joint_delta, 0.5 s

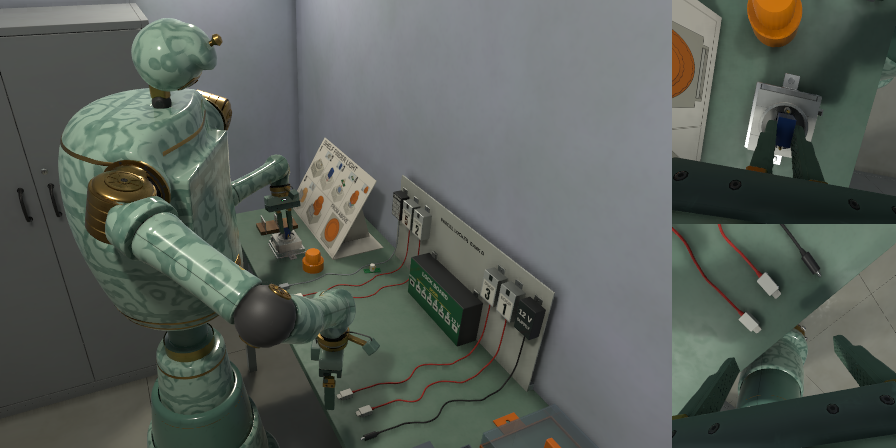R joints 75 31 -117 97 -131 68 -122, 381 -154 897, 0 0 -100, 0 -100 0, 110. L joints -13 13 57 95 80 -128 -68, 161 528 877, 14 -22 -97, -88 -47 -2, 18. Torso joints 483. Base. Camera 450 -973 1780, -7 86 -50, 100 9 1

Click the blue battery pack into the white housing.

R501497500498501502500500 L511496492445440574431483 B500500500
